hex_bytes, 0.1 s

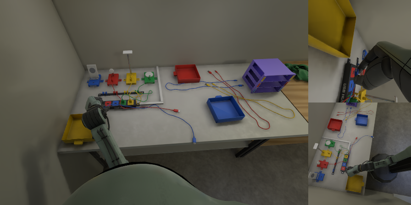R -273 647 481, 31 73 61, -88 -3 47, 0, tips 18 44 148, 21 71 150, 8 54 76, -13 51 67. Base. Head -17 51. Camera 720, 0 78 62, 100 0 0

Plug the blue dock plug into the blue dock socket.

82A8997F37D380C7C5FFF800800800800800800800800800800800800800800800800800
